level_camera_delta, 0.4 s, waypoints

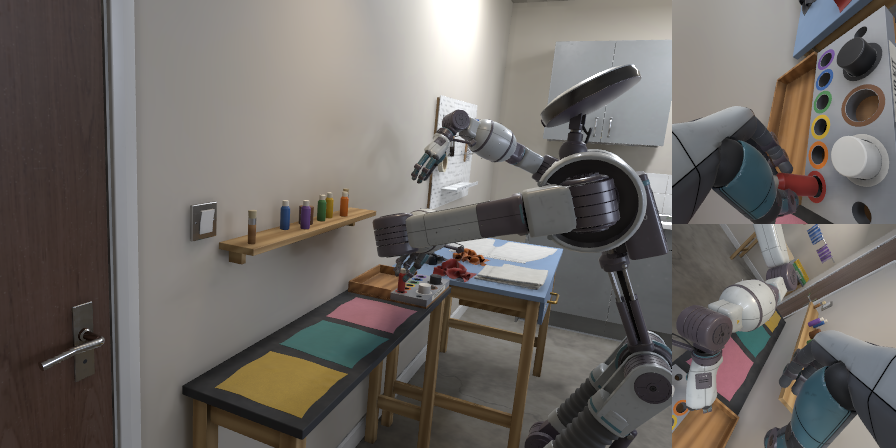R 335 175 1913, -37 91 20, -47 0 -89, 58, tips 21 18 153, 30 97 154, 6 97 154. L 286 538 1835, -46 88 -14, 29 0 -96, 20, tips 21 -36 154, 30 -77 155, 6 -76 155. Base. Camera 1437, 1 19 98, 100 -6 0

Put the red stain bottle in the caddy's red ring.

R500500500500500500501t500500500i500501500 L500510500500500499485t502487497i500509497m500504499 B500500500
